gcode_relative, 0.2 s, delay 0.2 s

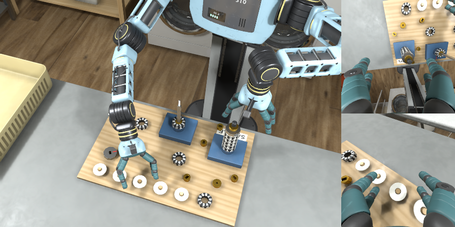R 701 -47 63, 53 52 -67, 70 -72 0, 85, tips 19 -51 131, 19 50 131, -19 50 131, -19 -50 131. L 469 203 263, 0 0 -100, 0 -100 0, 112, tips 19 66 131, 19 -66 131, -19 -66 131, -19 66 131. Camera 1116 266 1111, -53 -26 -81, -44 90 0

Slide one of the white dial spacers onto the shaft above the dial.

T1 G91 G1 X0.8 Y-0.1 Z-8.9 A0.0 B0.0 C0.0 S51.8
T1 M100 (thumb) 0.0 6.7 0.1
T1 M100 (index) 0.0 -5.7 0.1
T1 M100 (middle) 0.0 -5.7 0.1
T1 M100 (ring) 0.0 5.8 0.1
